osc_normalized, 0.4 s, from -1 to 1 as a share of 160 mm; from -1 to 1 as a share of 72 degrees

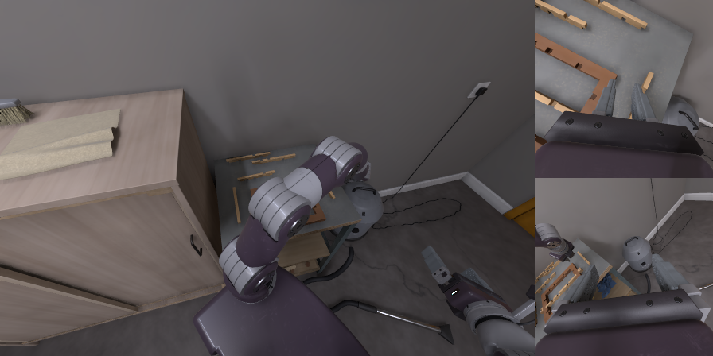R 422 -135 1016, 79 43 -45, 35 -90 -24, 94. L 543 318 878, 12 66 -74, 98 -18 0, 30. Base. Head 47 49. Camera -5 57 1514, 44 48 -76, 73 -68 0

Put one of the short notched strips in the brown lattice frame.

[0.000, 0.000, 0.000, 0.000, 0.000, 0.000, -1.00, 0.246, -0.028, -0.076, 0.130, -0.041, -0.195, 0.36, 0.000, 0.000, 0.000, 0.000, 0.000]
